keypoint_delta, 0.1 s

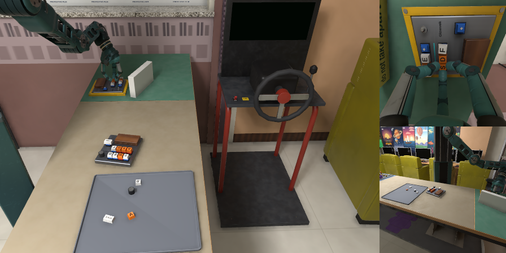R -384 650 1327, 0 100 0, -88 0 47, 10, tips 0 -15 153, 14 8 153, -8 5 152. Base. Camera 1495, 0 58 81, 100 -1 0

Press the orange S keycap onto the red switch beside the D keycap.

R500501500491500505509500495t500505498i495495497m502498499 B500500500
